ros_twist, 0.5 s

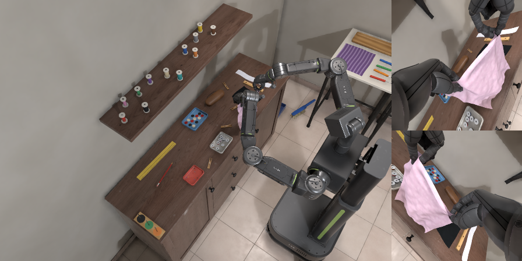R 586 -174 477, 0 0 -100, 98 21 0, 0, tips 14 37 102, 20 47 105, 5 45 103, -8 36 47, -18 35 42. L 607 -26 477, 0 0 -100, -88 48 0, 0, tips 11 -36 105, 22 -39 104, 5 -42 107, -8 -36 47, -18 -35 43. Base. Camera 69 959 1903, 38 -41 -83, -80 -60 -7

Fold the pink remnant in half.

right_twist: {linear: {x: -0.022, y: -0.009, z: -0.065}, angular: {x: -0.01, y: 0.01, z: 0.05}}
right_gripper: {position: 0.000}
right_thumb: {thumb_x: 0.000, thumb_y: 0.000, thumb_z: 0.000}
right_index: {index_x: 0.000, index_y: 0.000, index_z: 0.000}
right_middle: {middle_x: 0.000, middle_y: 0.000, middle_z: 0.000}
right_ring: {ring_x: 0.000, ring_y: 0.000, ring_z: 0.000}
right_little: {little_x: 0.000, little_y: 0.000, little_z: 0.000}
left_twist: {linear: {x: -0.024, y: -0.020, z: -0.066}, angular: {x: -0.01, y: -0.02, z: -0.06}}
left_gripper: {position: 0.000}
left_thumb: {thumb_x: 0.000, thumb_y: 0.000, thumb_z: 0.000}
left_index: {index_x: 0.000, index_y: 0.000, index_z: 0.000}
left_middle: {middle_x: 0.000, middle_y: 0.000, middle_z: 0.000}
left_ring: {ring_x: 0.000, ring_y: 0.000, ring_z: 0.000}
left_little: {little_x: 0.000, little_y: 0.000, little_z: 0.000}
cmd_vel: {linear: {x: 0.000, y: 0.000}, angular: {z: 0.000}}
